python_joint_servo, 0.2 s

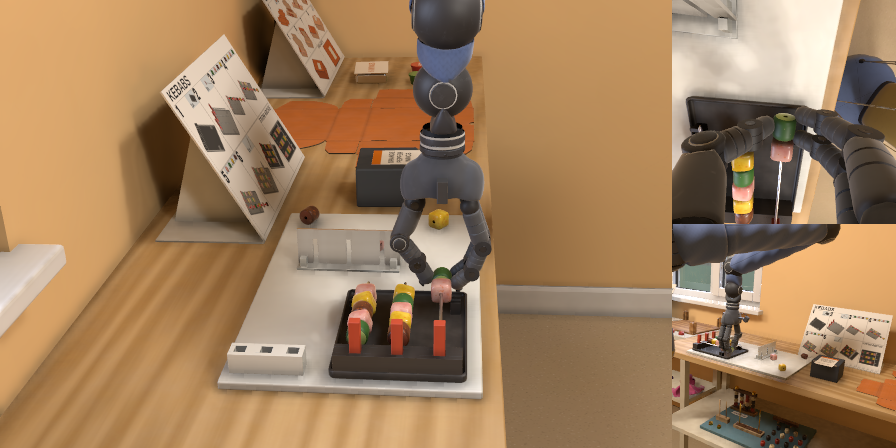R joints 105 10 -112 123 -66 3 1, 531 83 64, 0 1 -100, -94 -34 0, 21, tips 0 -22 176, 15 22 178, -15 22 178. Torso joints 711. Base. Camera 147 1182 651, 41 -82 -40, -90 -43 -4
arm.servo_j([1.841, 0.181, -1.947, 2.144, -1.151, 0.048, 0.011])
arm.gripper.move(0.021)
arm.move_thumb(0.000, -0.022, 0.176)
arm.move_index(0.015, 0.022, 0.178)
arm.move_middle(-0.015, 0.022, 0.178)
torso.move(0.711)
base.move(0.000, 0.000, 0.000)

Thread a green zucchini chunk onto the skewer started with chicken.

arm.servo_j([1.846, 0.168, -1.950, 2.142, -1.143, 0.050, 0.021])
arm.gripper.move(0.006)
arm.move_thumb(0.000, -0.010, 0.172)
arm.move_index(0.015, 0.012, 0.175)
arm.move_middle(-0.015, 0.012, 0.175)
